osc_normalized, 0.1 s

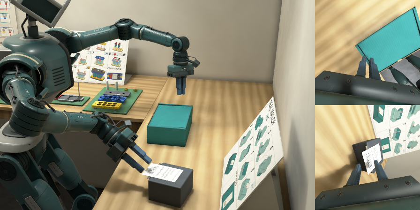R 470 -317 89, 78 -26 -57, 54 -19 82, 38. L 580 207 148, 4 -13 -99, -79 -61 5, 10. Base. Camera 599 -1464 779, -7 92 -38, 100 7 0

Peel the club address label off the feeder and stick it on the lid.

[0.034, -0.011, -0.005, 0.000, 0.000, 0.000, 0.41, 0.000, 0.000, 0.000, 0.000, 0.000, 0.000, 0.82, 0.000, 0.000, 0.000]
